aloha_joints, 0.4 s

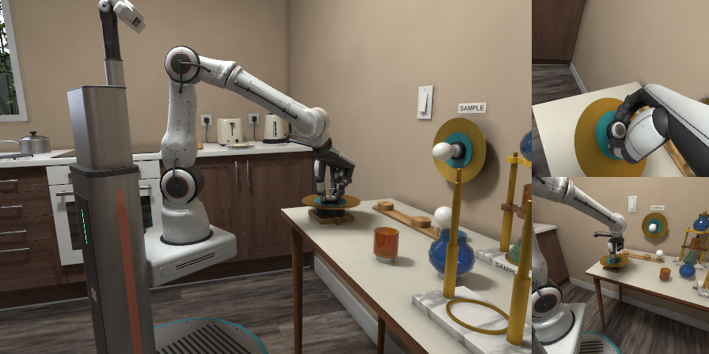R joints 46 -1 121 30 49 -90, 477 -260 79, 0 1 -100, 100 5 0, 47, tips 22 32 176, 33 99 177, 9 101 177, -14 60 80, -31 59 73. Torso joints 332. Base. Camera -428 -929 366, 66 73 -19, 74 -68 -3
[0.798, -0.011, 2.119, 0.532, 0.856, -1.570, 0.34, 0.022, 0.032, 0.176, 0.033, 0.099, 0.177, 0.009, 0.101, 0.177, -0.014, 0.060, 0.080, -0.031, 0.059, 0.073, 0.332, 0.000, 0.000, 0.000]

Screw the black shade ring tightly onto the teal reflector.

[0.712, -0.111, 2.229, 0.413, 0.555, -0.978, 0.24, 0.023, 0.056, 0.170, 0.032, 0.090, 0.175, 0.009, 0.090, 0.174, -0.015, 0.062, 0.080, -0.031, 0.059, 0.073, 0.331, 0.000, 0.000, -0.001]
